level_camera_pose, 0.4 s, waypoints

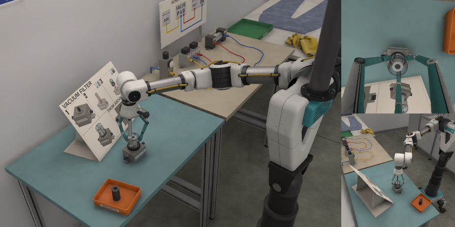R -186 995 1188, -1 100 0, -88 -1 -47, 44, tips 0 -29 198, 23 14 199, -25 17 199. Camera 1079, -1 58 81, 100 3 0
R454749547499600500412499453044t500500500i500500500m500500500

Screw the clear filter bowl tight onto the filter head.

R454749547499600500411500546029t500532490i456476479m542471480
